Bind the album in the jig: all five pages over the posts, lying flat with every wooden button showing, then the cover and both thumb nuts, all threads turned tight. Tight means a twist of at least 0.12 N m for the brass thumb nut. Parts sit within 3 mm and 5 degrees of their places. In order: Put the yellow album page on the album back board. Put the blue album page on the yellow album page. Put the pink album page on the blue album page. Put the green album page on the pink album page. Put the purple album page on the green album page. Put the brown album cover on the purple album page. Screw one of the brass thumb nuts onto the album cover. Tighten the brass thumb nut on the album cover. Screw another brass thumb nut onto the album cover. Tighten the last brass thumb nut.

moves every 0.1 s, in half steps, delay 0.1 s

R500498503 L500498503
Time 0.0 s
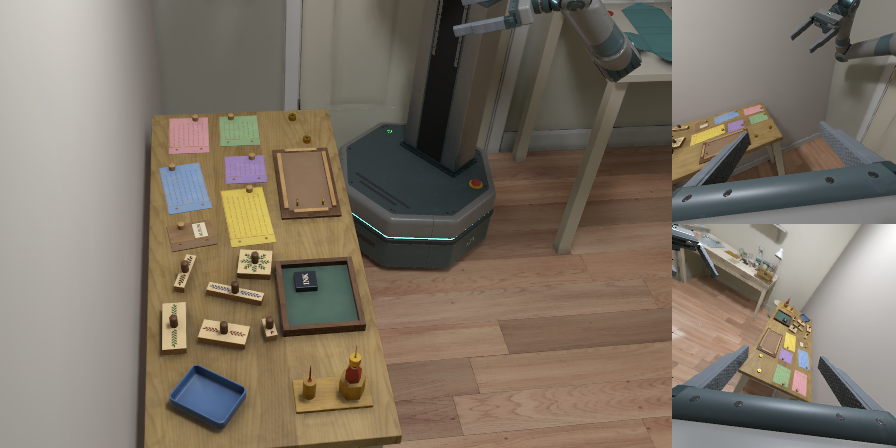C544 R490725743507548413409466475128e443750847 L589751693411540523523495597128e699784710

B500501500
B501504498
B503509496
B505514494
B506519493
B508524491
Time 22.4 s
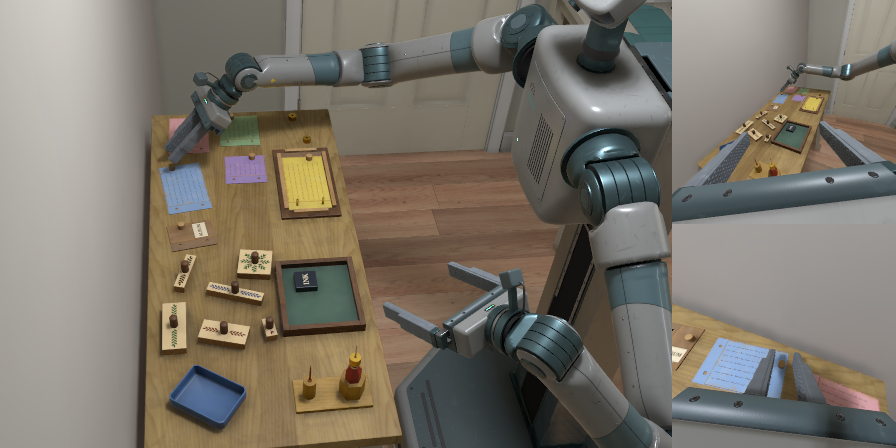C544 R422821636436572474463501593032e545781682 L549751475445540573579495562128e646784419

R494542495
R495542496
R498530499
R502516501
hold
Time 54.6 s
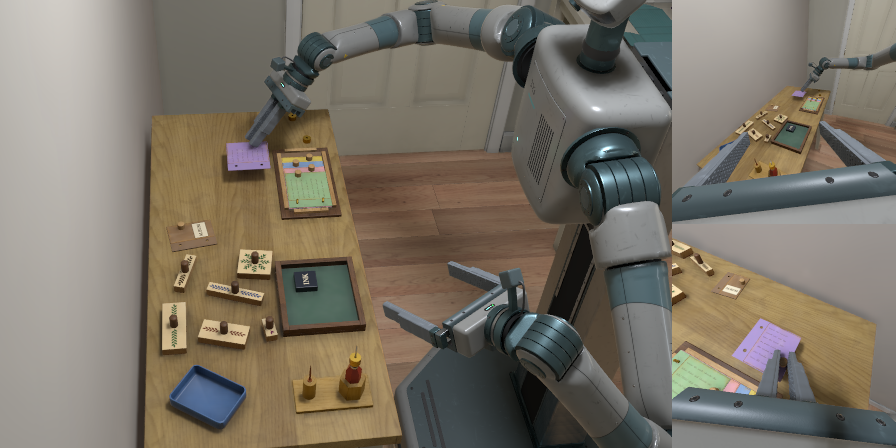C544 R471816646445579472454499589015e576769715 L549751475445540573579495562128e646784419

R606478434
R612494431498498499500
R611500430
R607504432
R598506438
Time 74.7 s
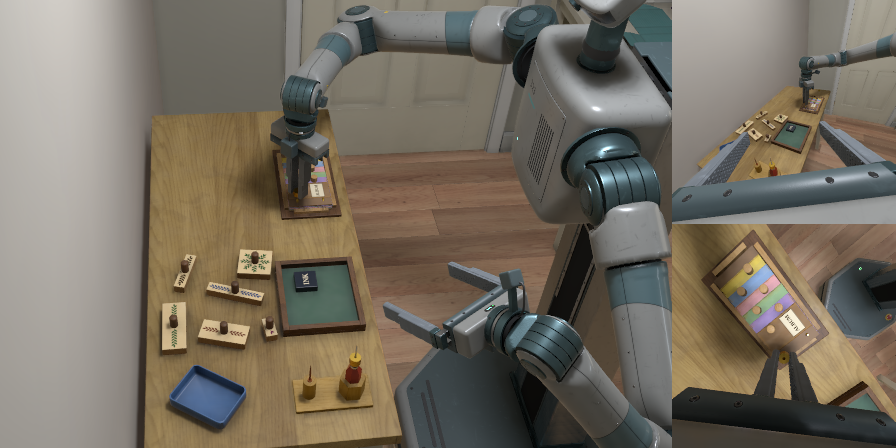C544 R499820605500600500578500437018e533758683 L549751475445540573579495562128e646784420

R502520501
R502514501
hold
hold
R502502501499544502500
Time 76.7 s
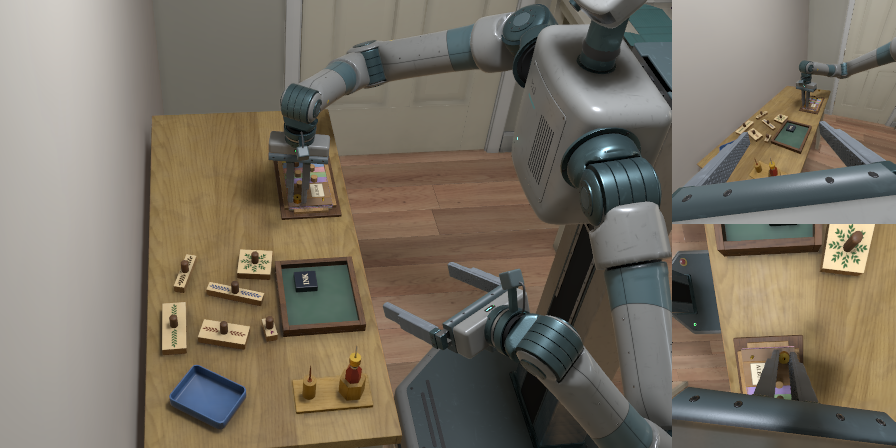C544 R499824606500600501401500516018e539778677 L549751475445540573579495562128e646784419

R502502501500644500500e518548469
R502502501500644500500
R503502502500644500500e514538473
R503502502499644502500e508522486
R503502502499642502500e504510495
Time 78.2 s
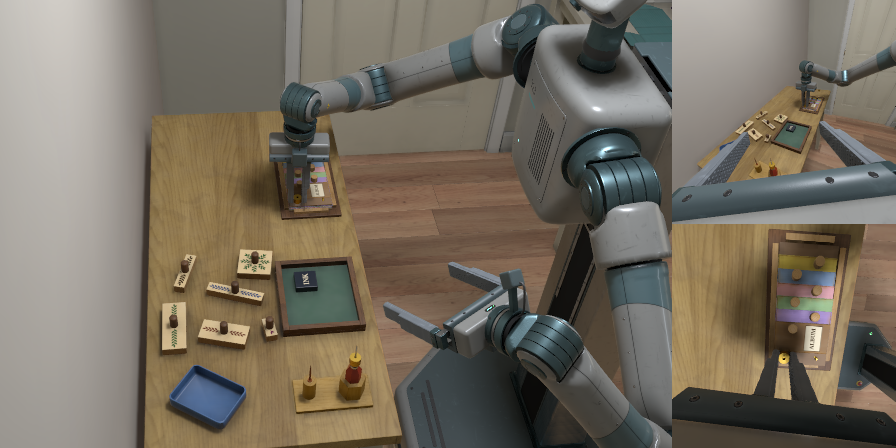C544 R499824606500600500600500495018e544789670 L549751475445540573579495562128e646784419

hold
hold
hold
R503502500500456500510e478446536
R503500500500410500500e458392564
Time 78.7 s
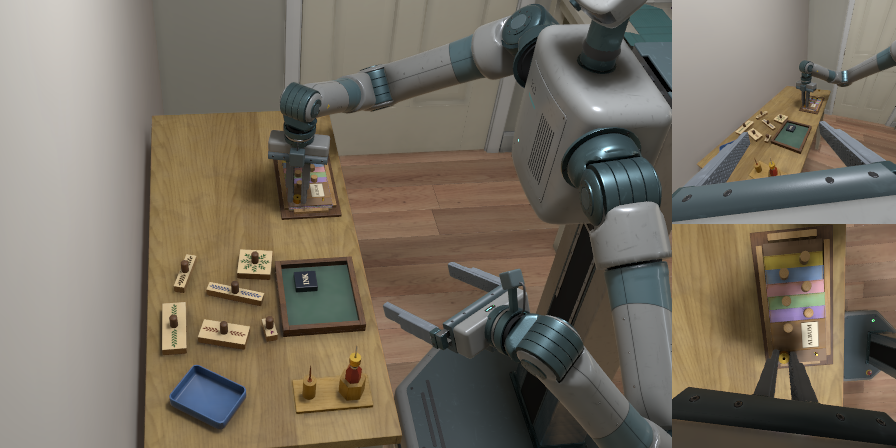C544 R499824606500600500600500491018e544789670 L549751475445540573579495562128e646784419

R503500502500374500500e450366572
R504498505498362499500
R504498505498360499500
R503498502498358499500
R502496501498360499500
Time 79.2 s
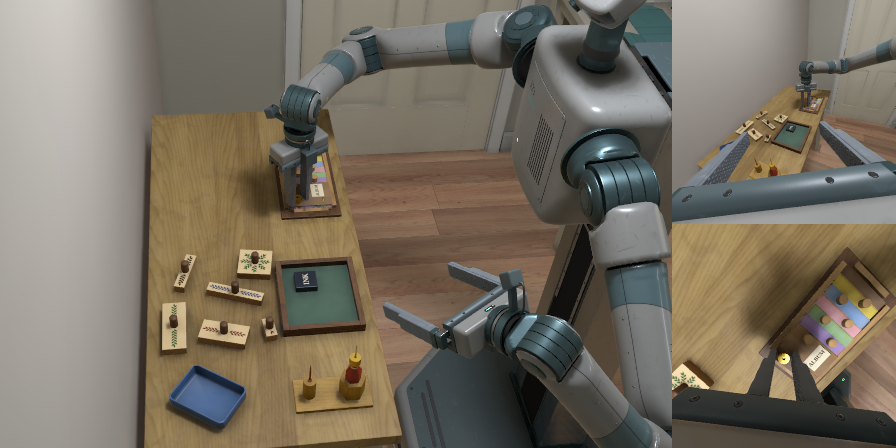C544 R499825605500600500571499571028e537770680 L549751475445540573579495562128e646784419

R500498503500360500500
R500498503498360499500e489464509
R503498502500358500500
R502498501498358499500
R502498501500358500500
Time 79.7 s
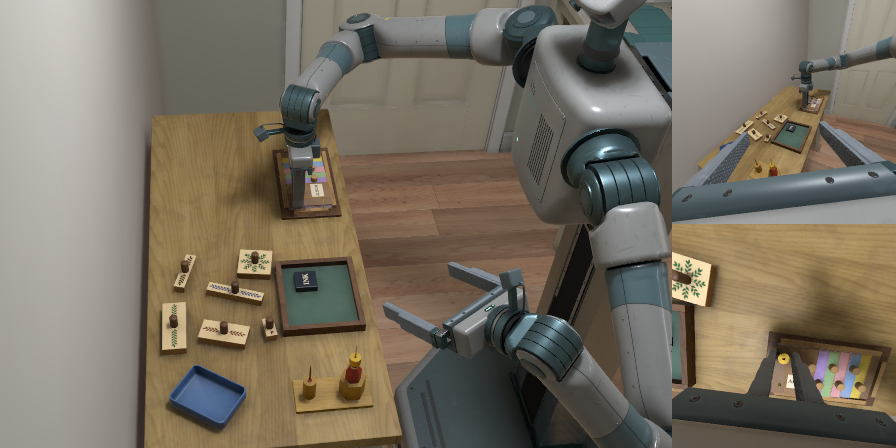C544 R499825606500600501477499597028e534763682 L549751475445540573579495562128e646784419

R502498501500360500500
R500498503500360500500
R502498501498360499500
R500498503498358499500
R502498501500358500500
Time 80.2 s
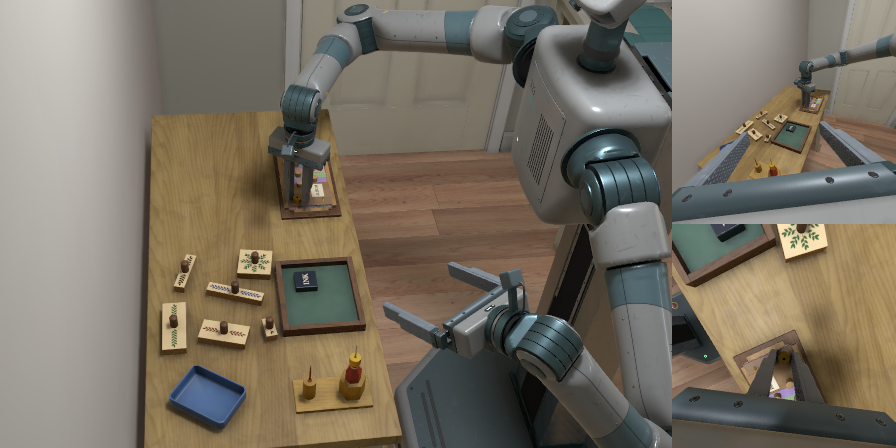C544 R499825606500600501406500533028e533757683 L549751475445540573579495562128e646784419

R502498501500358500500
R502498501500360500500
R502498501500360500500
R502498501500360500500e492472501
R503498502500358500500
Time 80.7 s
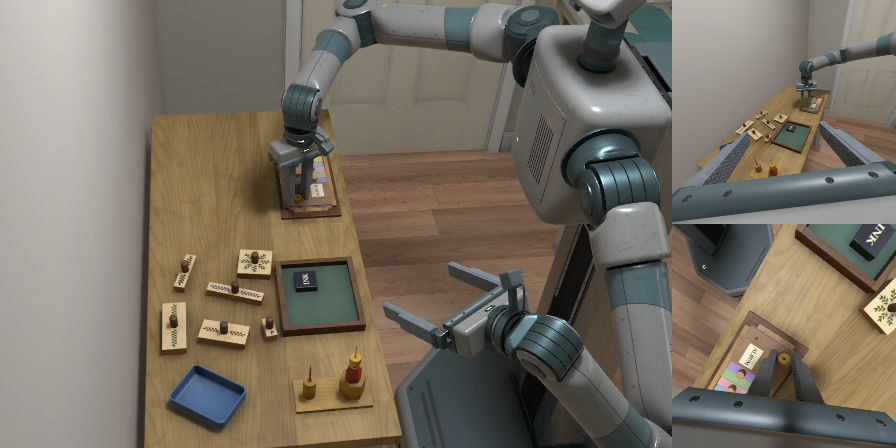C544 R499825606499600501422500437028e531753684 L549751475445540573579495562128e646784419

R502496501500358500500
R502498501501364498495
R502498501500394500500
R502500501500438500495
R502498501500510500495
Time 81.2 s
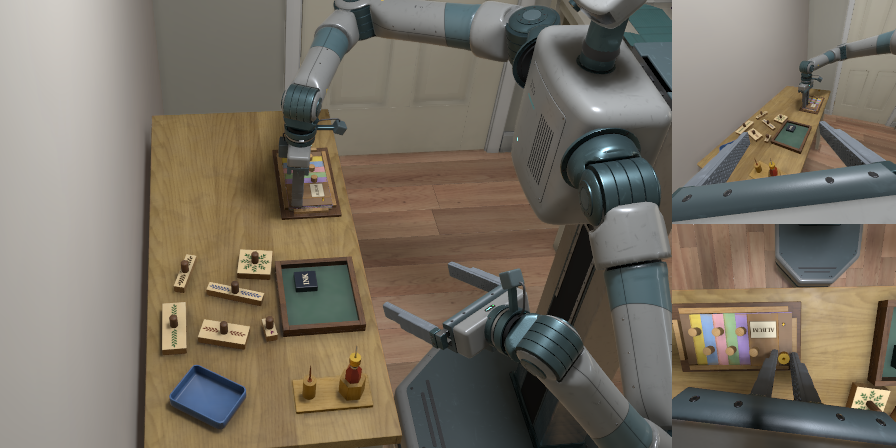C544 R499824606499600500503500400021e530748684 L549751475445540573579495562128e646784419

R502498501500572500495
R502498501500616500495
R500498503500632500500
R502498501500636500500
R502498501500638500500
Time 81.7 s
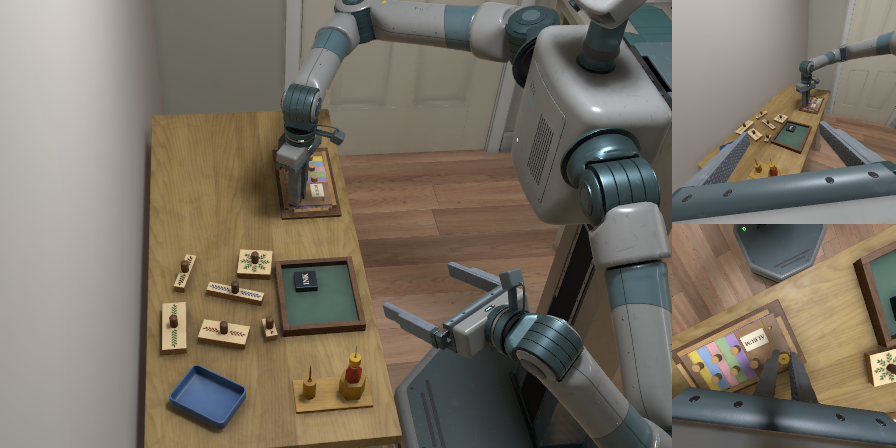C544 R499824606500600500448500414018e531750684 L549751475445540573579495562128e646784419

R502498501500638500500
R502500501499638502505e504514498
R503498502499638502500
R503498502502638501500
R503498502500638500500
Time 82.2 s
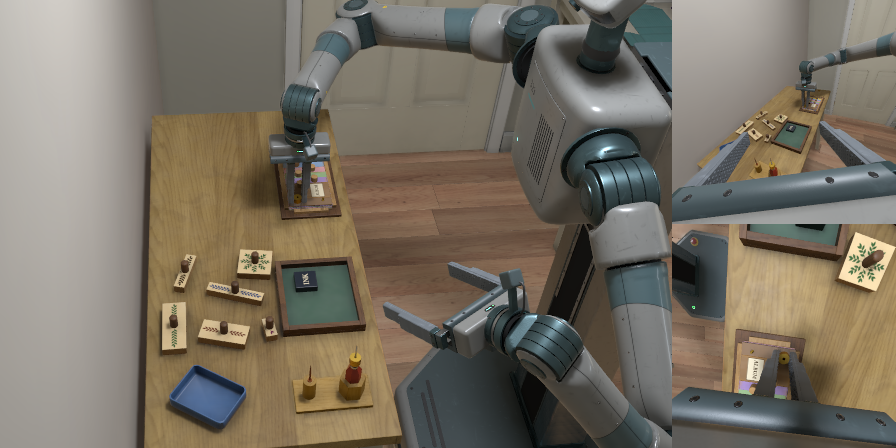C544 R499824606500600501400500496018e532754684 L549751475445540573579495562128e646784419

R502498501500638500500
R502500501500638500500
R502498501500638500500
R502498501502638501500
R502498501502636501500
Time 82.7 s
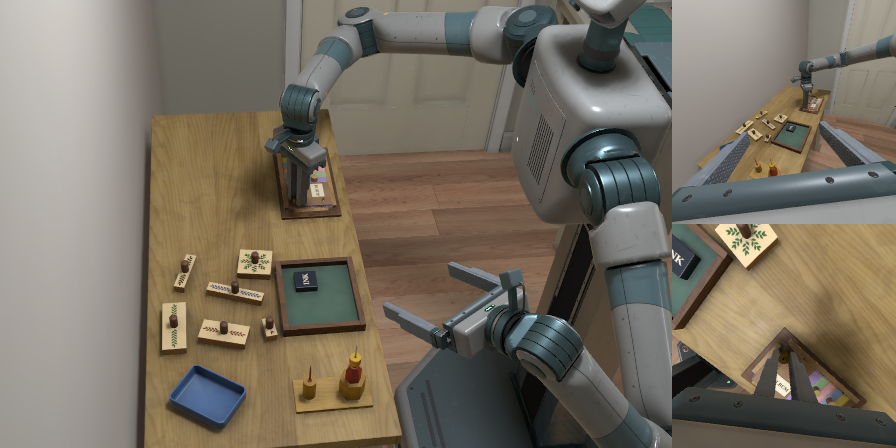C544 R499824606501600500442500581018e533759683 L549751475445540573579495562128e646784419

R502500501502636501500
R502498501500638500500
R502498501500638500500
R503498502500638500500
R503500502500638500500
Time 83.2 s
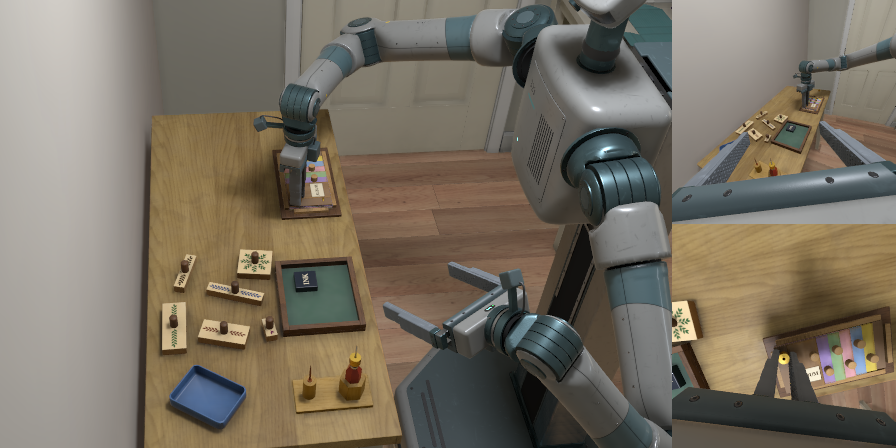C544 R499824606501600500535500594018e535765682 L549751475445540573579495562128e646784419

R502498501502638501500
R502498501502638501500
R502498501502630501500
R502500501500594500500
hold
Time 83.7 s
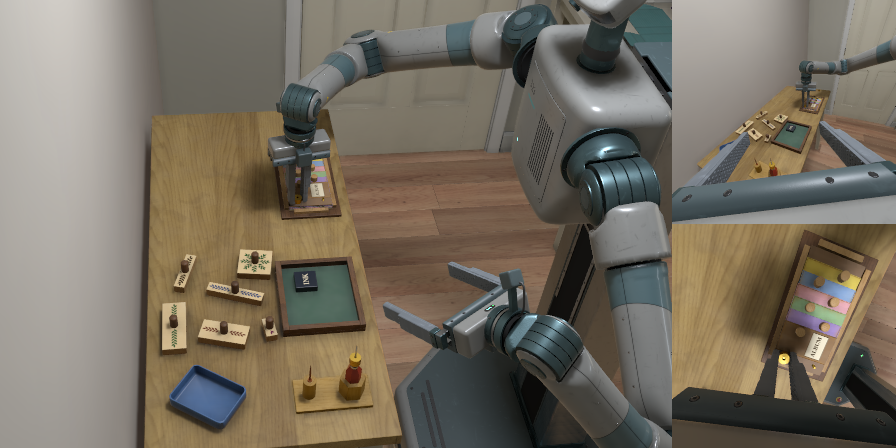C544 R499825606500600500597500524018e538772680 L549751475445540573579495562128e646784419

R502498501500518500500
hold
hold
hold
R502498501500456500510e494482505
R502498501500412500500
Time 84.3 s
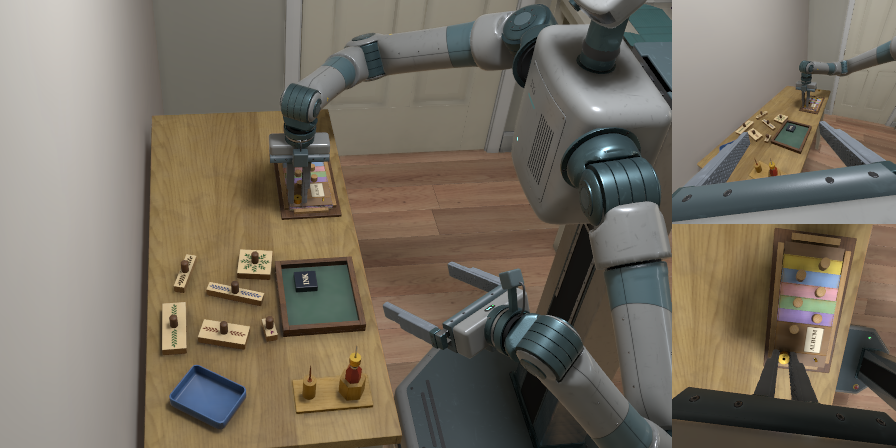C544 R499825606500600500599500510018e538774679 L549751475445540573579495562128e646784419

R502498501500376500500
R502500501500364500500
R502498501500362500500
R502498504500360500500
R502498504498362499500
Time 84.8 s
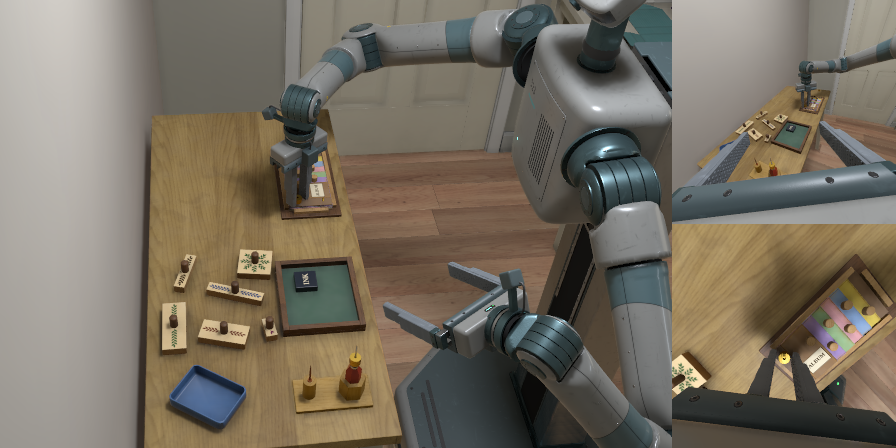C544 R499825605500600500564499577028e536768681 L549751475445540573579495562128e646784420

R503498502498362499500
R502498501498362499500
R502498501500360500500
R502498501500360500500
R502498501500360500500
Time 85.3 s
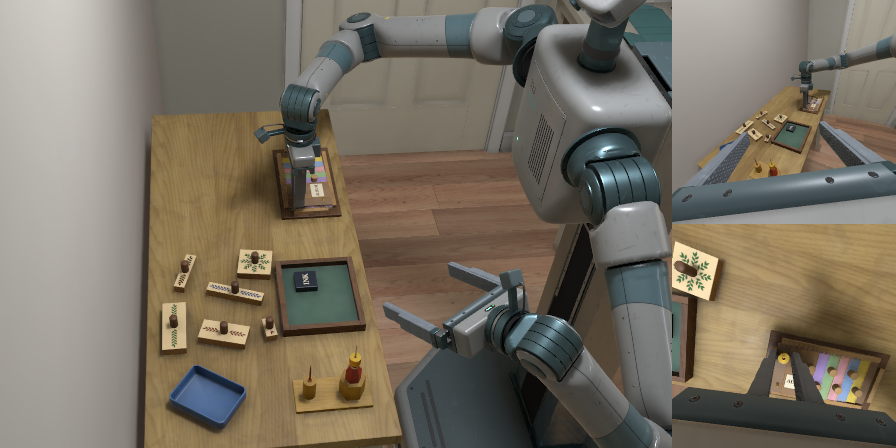C544 R499825606501600501470500596028e534762682 L549751475445540573579495562128e646784420

R502498501500362500500
R500498503500362500500
R500498503500362500500
R500500503498362499500
R502498501498362499500e490470503
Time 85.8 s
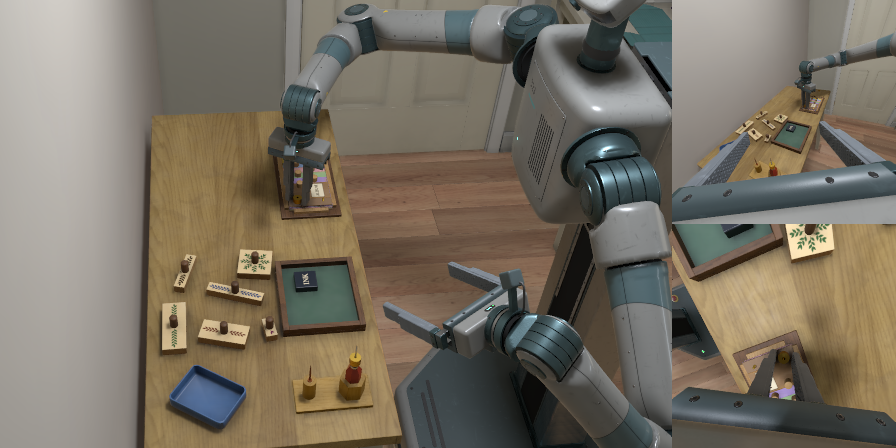C544 R499824606500600501404499527028e533757683 L549751475445540573579495562128e646784420

R502498501498362499500
R503498500500360500500
R502498501500360500500
R502498501500360500500
R503498502500362500500
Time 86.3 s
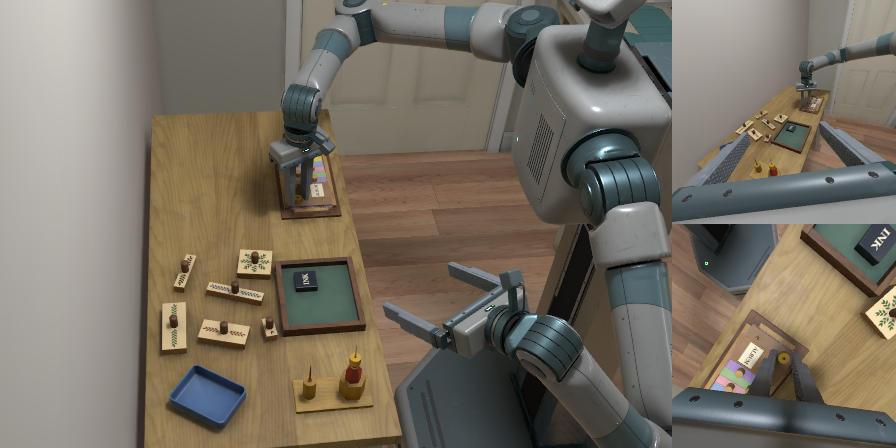C544 R499825606500600500425500434028e531751684 L549751475445540573579495562128e646784419

R502498501500362500500
R502498501500368500495
R502498501500396500500
R502500501500438500495
R502498501500508500500
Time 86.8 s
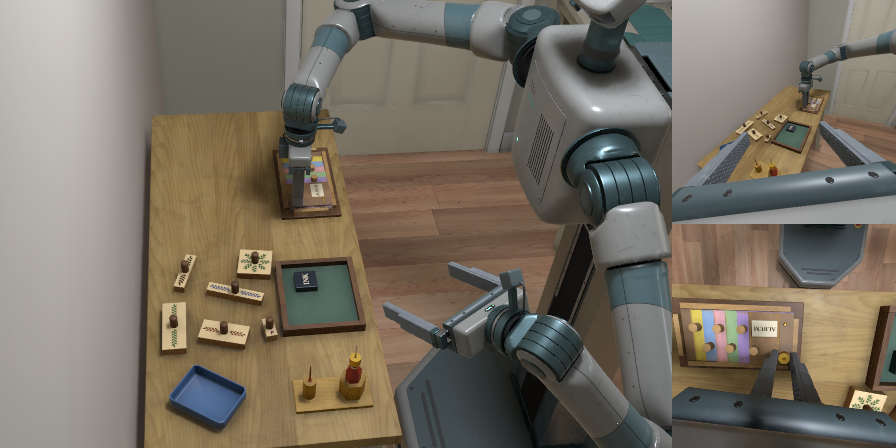C544 R499825606500600500510500400023e530748684 L549751475445540573579495562128e646784419

R502498501500570500495
R502498501500612500500
R502498501500628500500e502514497
R502498501500632500500
R502498501500634500500
